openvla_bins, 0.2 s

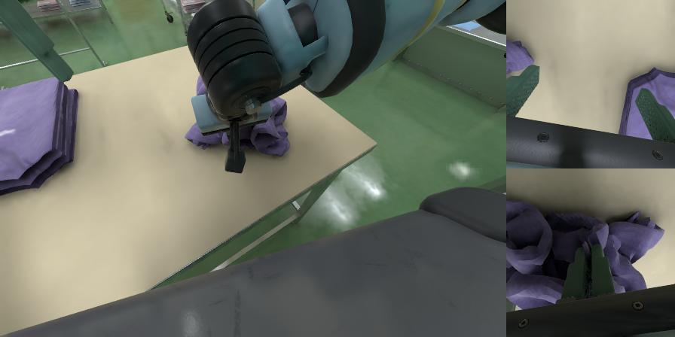R -46 -85 367, -15 5 99, -96 25 -15, 5. L -279 -102 187, 0 53 85, -97 22 -14, 110. Base. Head -15 58. Camera 1142, 0 -53 -85

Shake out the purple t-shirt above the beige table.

128 113 115 139 123 128 0 128 128 128 128 128 128 255 128 128 128 128 128
